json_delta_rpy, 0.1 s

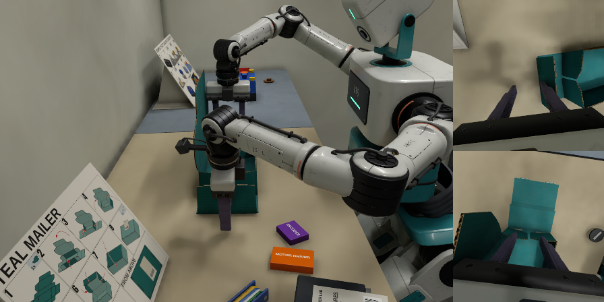R 492 -117 884, 1 0 -100, -100 0 -1, 62. L 489 245 835, 3 -27 -96, 0 -96 27, 65. Base. Camera 424 1029 1358, 7 -91 -42, -100 -5 -5

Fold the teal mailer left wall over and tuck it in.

{"left": {"position": {"x": -0.1, "y": 2.0, "z": -3.5}, "rotation": {"roll": 3.2, "pitch": 0.5, "yaw": 0.1}}}
